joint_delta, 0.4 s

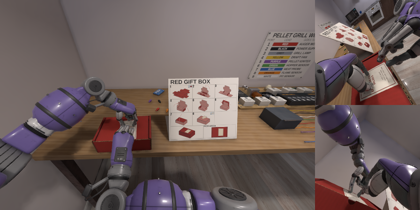R joints 71 0 -92 97 -63 -90 91, 488 165 126, 92 14 -38, 38 -4 92, 6, tips 16 32 124, 15 62 126, 6 44 74, -10 40 66. L joints 85 42 -44 85 87 -80 -44, 563 179 91, 1 1 -100, -29 96 1, 13, tips 15 -28 124, 15 -67 125, 6 -44 74, -10 -40 66. Torso joints 393. Base. Head 6 34. Camera 186 9 471, 82 8 -56, 10 -100 0

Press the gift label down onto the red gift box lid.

R516614513652516490461501t499499501i500500500m500500500r500500499 L463536504582501511542501t501500500i500500501m500500500r500500500 B500500500
